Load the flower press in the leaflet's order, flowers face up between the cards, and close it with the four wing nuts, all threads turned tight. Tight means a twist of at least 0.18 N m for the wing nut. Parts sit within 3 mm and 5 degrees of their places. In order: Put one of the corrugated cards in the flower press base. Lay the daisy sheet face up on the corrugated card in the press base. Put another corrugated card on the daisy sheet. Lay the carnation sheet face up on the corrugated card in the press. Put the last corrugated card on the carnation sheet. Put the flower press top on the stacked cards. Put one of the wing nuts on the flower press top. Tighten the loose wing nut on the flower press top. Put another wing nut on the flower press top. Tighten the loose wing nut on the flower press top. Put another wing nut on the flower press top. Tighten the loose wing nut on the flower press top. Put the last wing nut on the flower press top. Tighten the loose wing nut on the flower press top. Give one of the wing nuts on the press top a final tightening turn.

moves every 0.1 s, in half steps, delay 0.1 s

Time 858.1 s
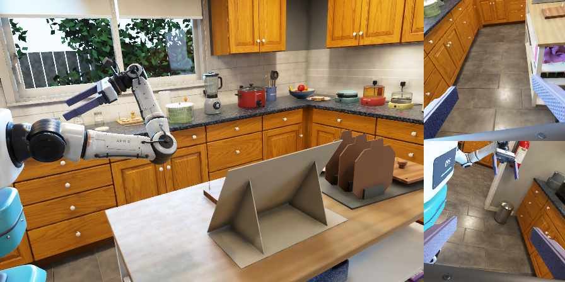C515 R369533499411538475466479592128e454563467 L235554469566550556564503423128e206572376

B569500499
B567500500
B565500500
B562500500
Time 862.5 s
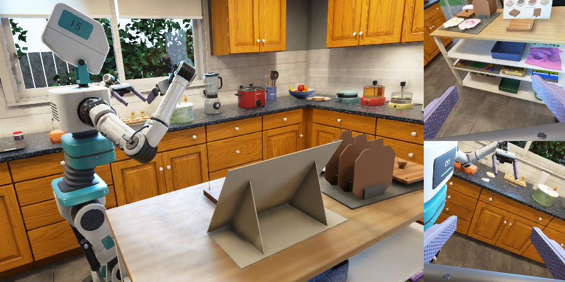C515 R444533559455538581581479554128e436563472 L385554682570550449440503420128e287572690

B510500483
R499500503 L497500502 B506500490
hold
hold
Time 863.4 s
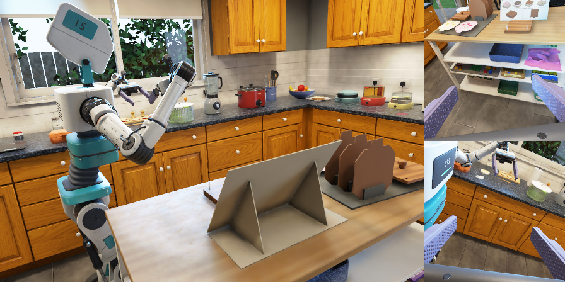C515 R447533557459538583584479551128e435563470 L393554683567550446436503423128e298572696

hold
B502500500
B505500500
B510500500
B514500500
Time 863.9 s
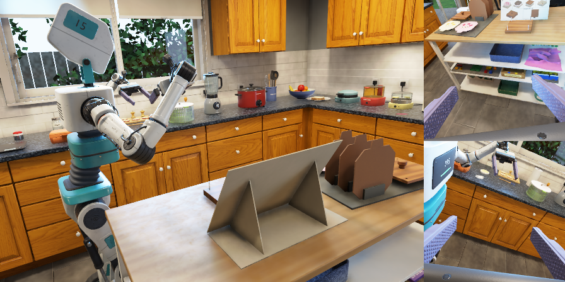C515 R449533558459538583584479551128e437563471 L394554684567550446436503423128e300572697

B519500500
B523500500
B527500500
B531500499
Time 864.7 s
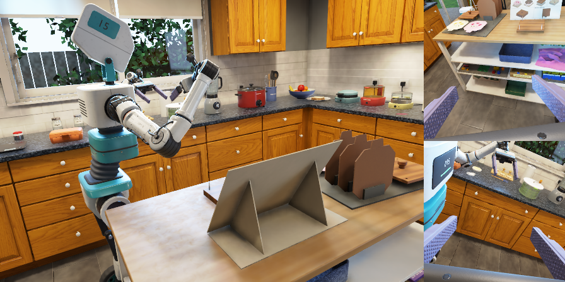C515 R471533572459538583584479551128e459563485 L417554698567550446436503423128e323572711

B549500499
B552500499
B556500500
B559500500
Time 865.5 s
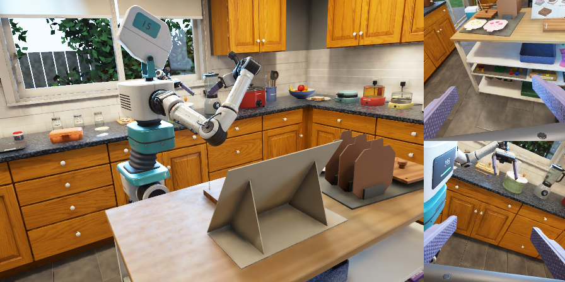C515 R514533599459538583584479550128e502563512 L460554725567550446436503423128e366572739

B570500499
B571500499
B572500499
B573500499
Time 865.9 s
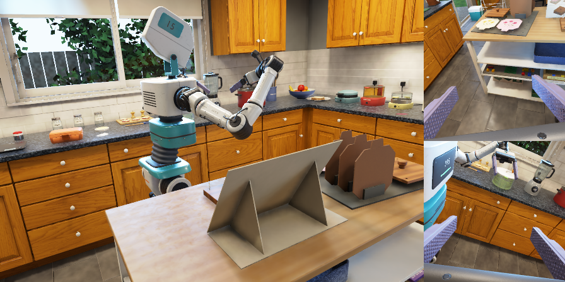C515 R541533616460538583584479550128e528563529 L487554742567550445436503424128e393572756

B573500499
B574500500
B574500500
B574500499
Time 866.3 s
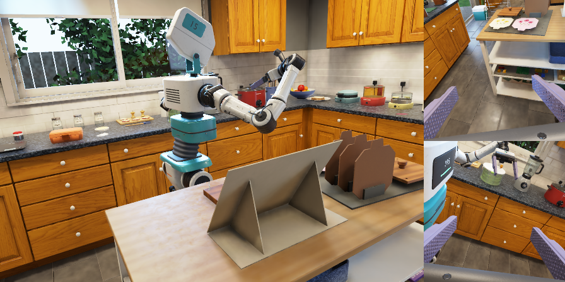C515 R565533631460538583584479550128e549563542 L512554757567550445436503424128e414572769

B574500499
B573500499
B572500500
B571500500
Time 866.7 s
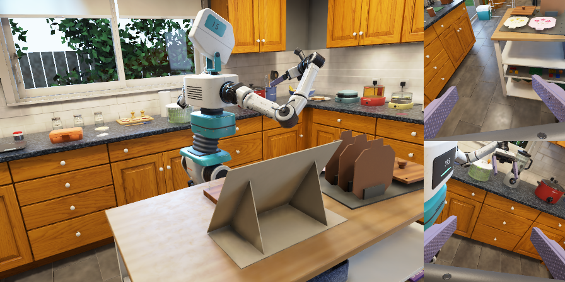C515 R596533650460538583584479550128e583563563 L543554777567550445435503424128e449572791

B570500499
B568500499
B566500499
B564500500
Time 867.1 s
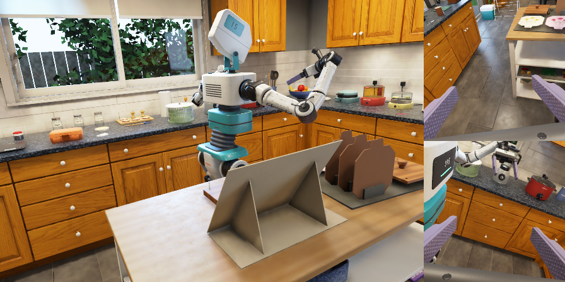C515 R619533664460538584584479550128e602563575 L566554791567550445435503424128e469572803

B562500500
B559500499
B556499499
B553500500
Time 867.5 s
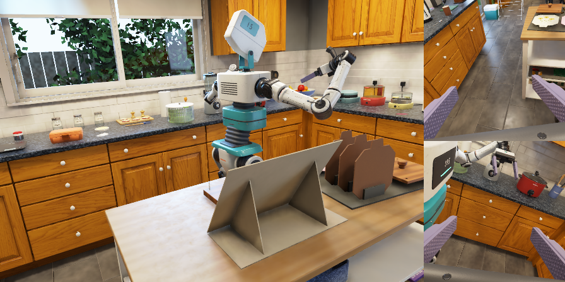C515 R642533679460538584584479550128e626563590 L589554805567550445435503424128e492572818

B550500500
B547500499
B543500499
B539500500
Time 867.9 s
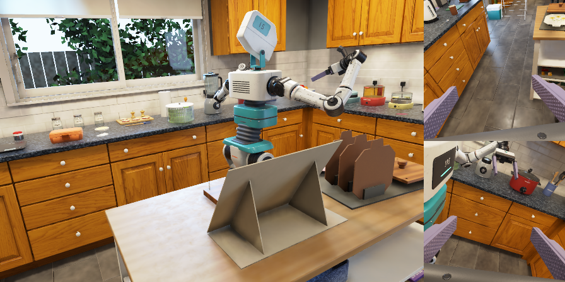C515 R662533691460538584584479549128e648563604 L610554818566550445435503424128e516572832

B535500500
B532500500
B528500500
B524500500
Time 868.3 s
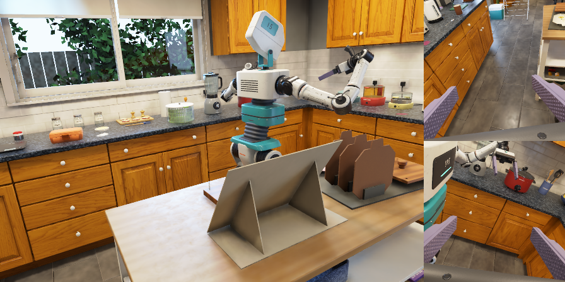C515 R674533699460538584584479549128e661563612 L622554825566550445435503424128e528572840

B519500499
B515500499
B510500500
B506500501
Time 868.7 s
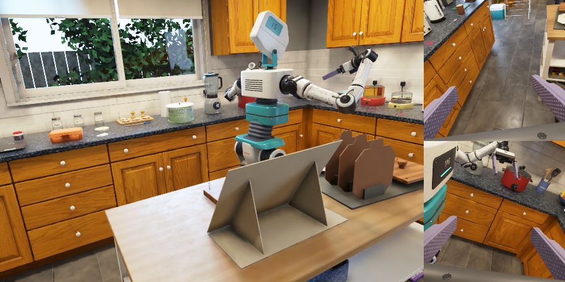C515 R680533702460538584584479549128e666563615 L628554829566550445435503424128e534572843

B502500499
B501500494
B501500486
B502500476
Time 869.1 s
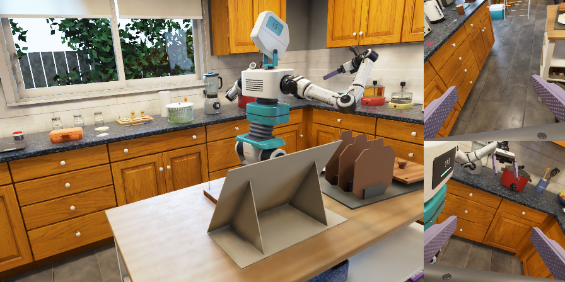C515 R680533700462538584585479548128e665563614 L630554828565550443433503425128e537572845

B503500467
L502500499 B504500459
R499500498 B505500452
L502500499 B506500445
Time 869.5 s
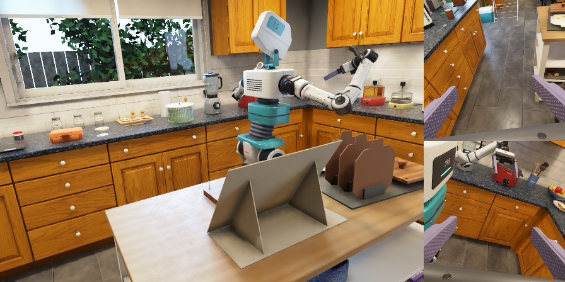C515 R679533691471538588590479539128e657563607 L643554823559550437426503433128e548572848

B506499439
R502500499 B506499433
R501500497 B507500429
B507500425
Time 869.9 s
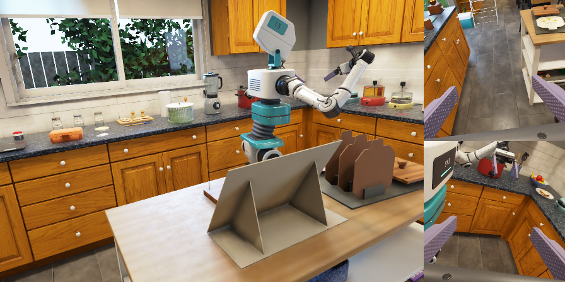C515 R673533670491538592596479518128e631563593 L667554807544550426413503451128e584572852

B507499422
B508499420
L501498497 B508500420
B507500420
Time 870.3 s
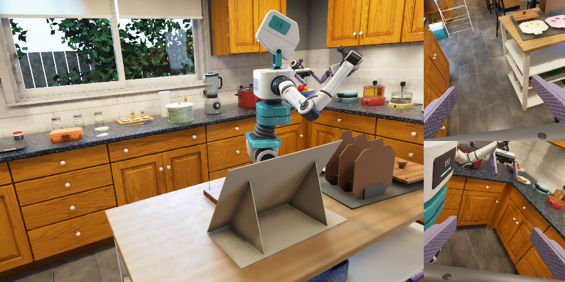C515 R662533649514537592598479494128e602563585 L689554783524550417404503473128e619572848

B507499421
B507499424
B507500428
B507500432
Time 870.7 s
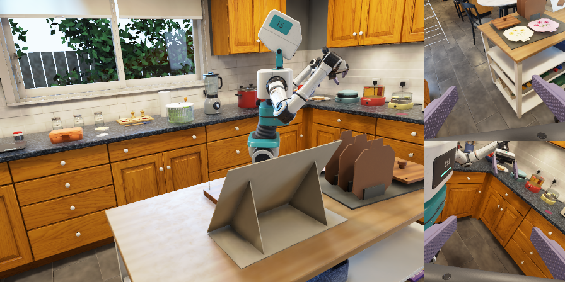C515 R646533632535537586593479471128e573563584 L704554757504550414400503497128e651572836

L499500503 B506500437
B505499443
B505499450
B504500457
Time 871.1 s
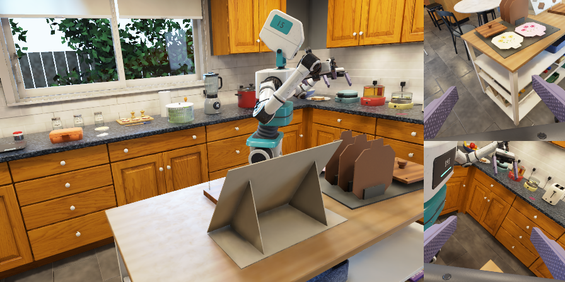C515 R632533622550537578587479455128e552563588 L711554734489550414401503514128e673572822

R501500502 B503500466
B502500474
R501500502 L499500503 B502500483
B501500492
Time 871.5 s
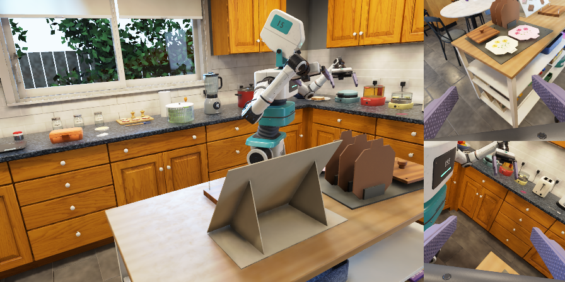C515 R625533619556538574583479448128e543563590 L713554724482550415403503522128e682572815

hold
hold
R500500500
hold
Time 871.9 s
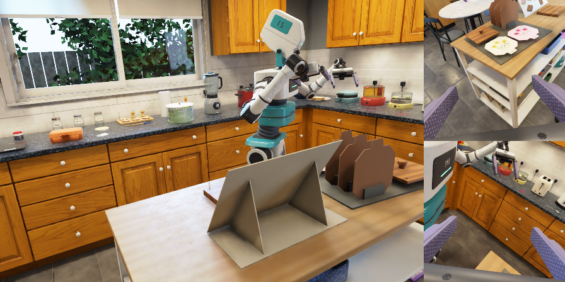C515 R625533619556538574583479448128e542563591 L713554724482550416403503523128e683572814

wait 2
R500480504508500497460
R504454510518498491460
R507416515534498483460
R507382515548500479500
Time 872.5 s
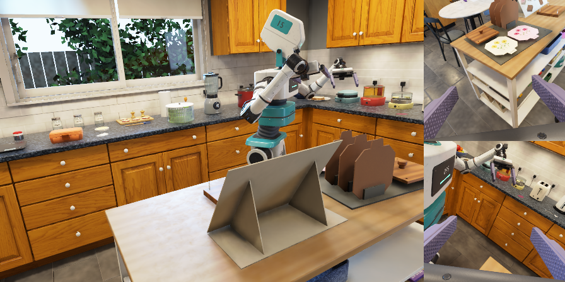C515 R625528620557531576582480447128e542563591 L713554724482550416403503523128e683572814

R504362502558502480460
R505356485563504480460e518514498
R506358464567506482463e512512500
R507364446569508486500
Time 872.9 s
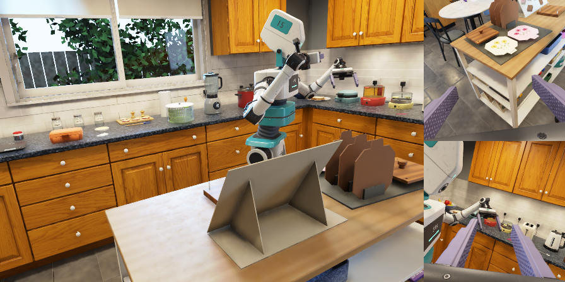C515 R627496619560485579579493439038e546565590 L713554724482550416403503523128e683572814

R510374425569510490500
R514386409569510493500
R520404391571512496500
R526420378571514501500
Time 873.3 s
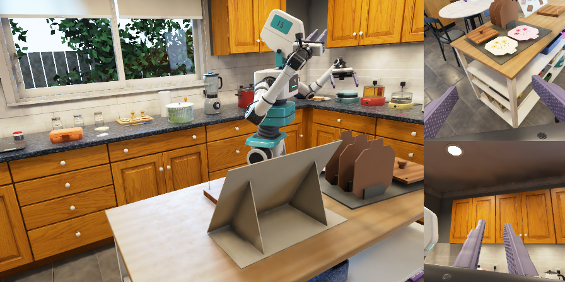C515 R629472605562450561576517437032e547565589 L713554724482550416403503523128e683572814

R531442368570516506500
R534464361569518509500
R537490359569518513500
R540512360569518516500
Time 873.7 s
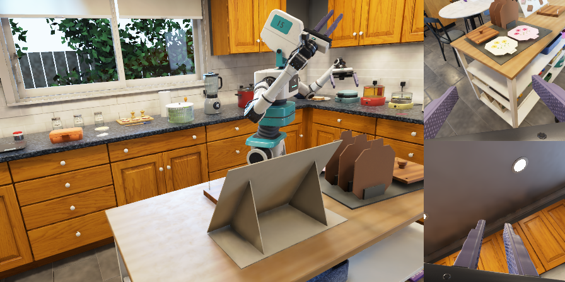C515 R636459574570430516566554449032e544560589 L713554724482550416403503523128e683572814

R543536365566518520500
R542552378561518523500
R529542421541512517500
R514522466519506507500
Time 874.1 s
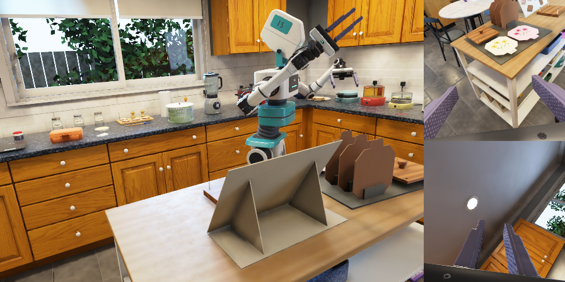C515 R644466547579443477552581473032e536548591 L713554724482550416403503523128e683572814

R508512483509504504500
R507512489508504505500
R504512488508502505500
R504512488505502504500
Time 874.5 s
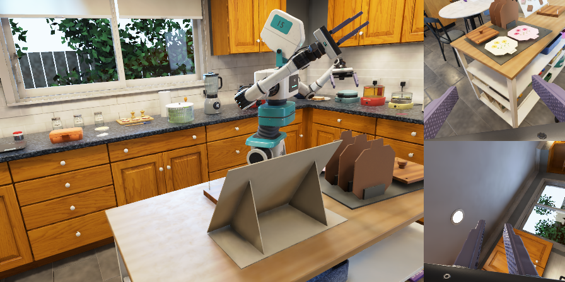C515 R645469543580447471548585478032e534545591 L713554724482550416403503523128e683572814

R505510490505502504500
R505510490507502503500
R503510489507502503500
R503508489507502503500
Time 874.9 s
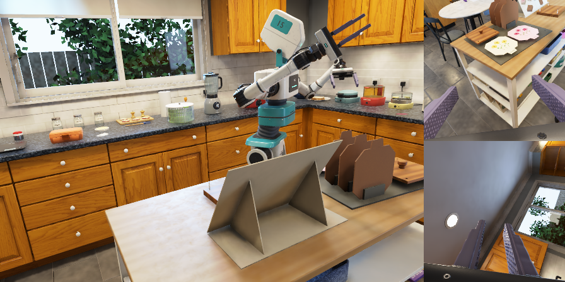C515 R646472540580450467547587482032e534543591 L713554724482550416403503523128e683572814

R505510490508502505500e497490499
R505510490508502505500e497486502 Le498498501
R505514490508502505500e498492501
R506516487508502505500e503498501
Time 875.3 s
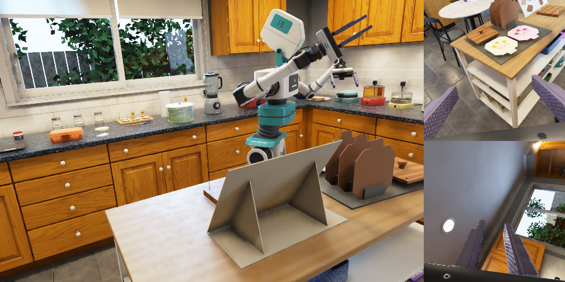C515 R647474538581453464544588485032e533541592 L713554724482550416403503523128e683572814

R504512488507502503500e503498501
R505512490507502503500e503498501
R504510491507502503500e502496499
R503510489508502505500
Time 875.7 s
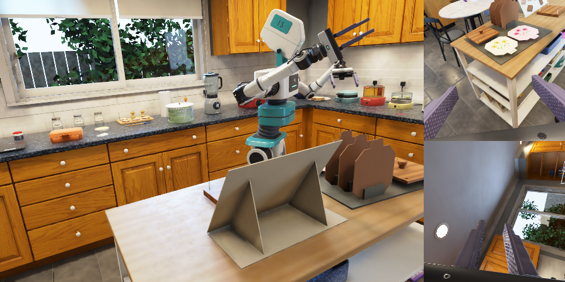C515 R648476536581457461542590489032e534541591 L713554724482550416403503523128e683572814

R509534476516504511500
R519580451534510521500
R520616438548516532500
R515634444552516538500
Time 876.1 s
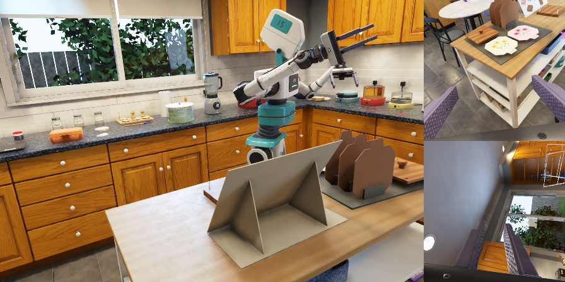C515 R650485530583471452534594501032e534540591 L713554724482550416403503523128e683572814

R505640459551516541500
R495644473548518543500
R482644486546518544500e518488491
R468642498546518547500e521490492
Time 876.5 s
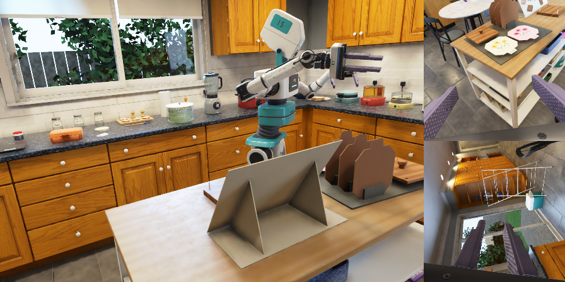C515 R652516520578517439507593535032e537536590 L713554724482550416403503523128e683572814

R455640511543518551500
R441632522541520555500
R427622531539520556500
R417608537535520556500
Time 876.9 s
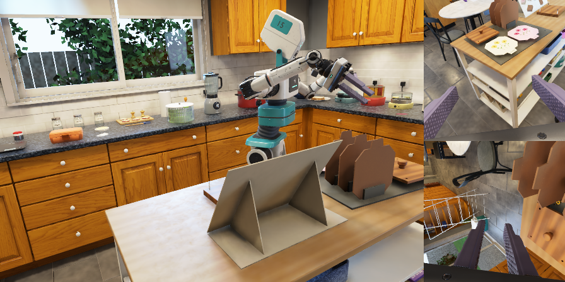C515 R640549523550566444480572567032e543533588 L713554724482550416403503523128e683572814

R422586537529518550500
R441554527520514537500
R463528516512508523500
hold
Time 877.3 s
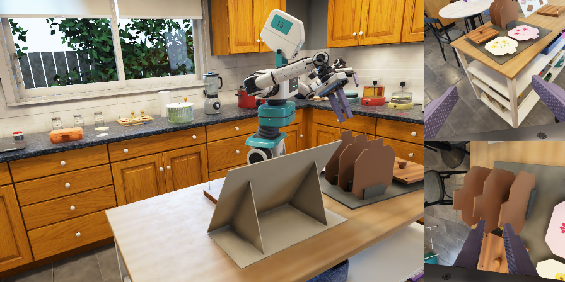C515 R626565530521586454470551581032e546530587 L713554724482550416403503523128e683572814

R497502502
hold
hold
R502508496
R504520491
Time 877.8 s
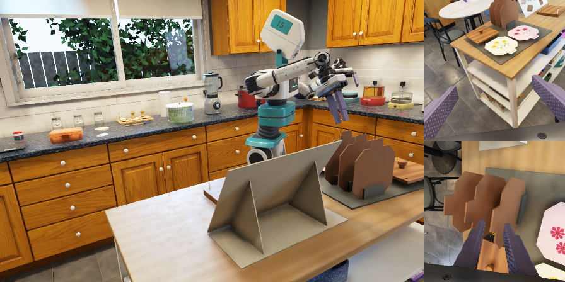C515 R624566531517588456469547582032e546530587 L713554724482550416403503523128e683572814

R508534483501500502500
R510546478
R510546478e506496499
R507540481e504494500
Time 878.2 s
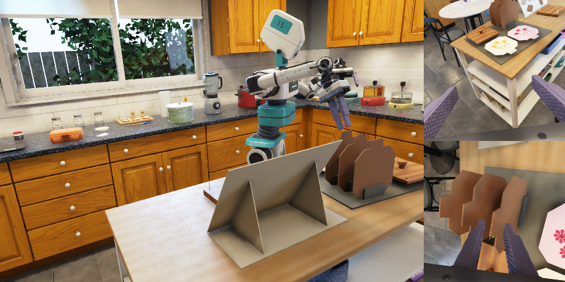C515 R626573527516589456468547583032e548530586 L713554724482550416403503523128e683572814

R506526487
R503514493
R501506497
hold
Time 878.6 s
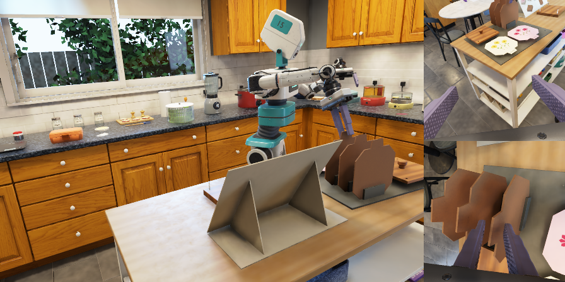C515 R627580524516588456468547583032e549529586 L713554724482550416403503523128e683572814

hold
R500498500500500500468
hold
hold
hold
